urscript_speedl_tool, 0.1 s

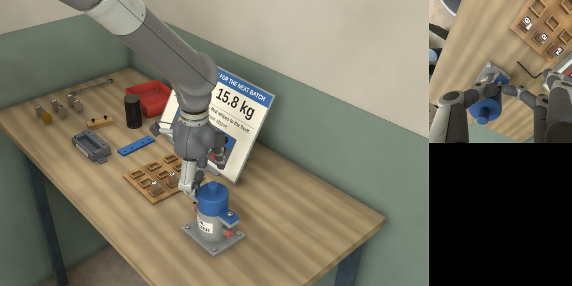R -41 705 878, 0 100 0, 29 0 96, 5, tips 0 -16 158, 30 96 176, 0 12 160, -30 98 175. Base. Camera 818, 0 56 83, 100 0 0

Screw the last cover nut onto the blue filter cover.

speedl(in_tool([0.000, 0.000, 0.012, 0.00, 0.00, 0.00]), a=5)
rq_move(255)
set_thumb([0.000, 0.000, 0.000])
set_index([0.000, 0.000, 0.000])
set_middle([0.000, 0.000, 0.000])
set_ring([0.000, 0.000, 0.000])
set_base([0.000, 0.000, 0.00])
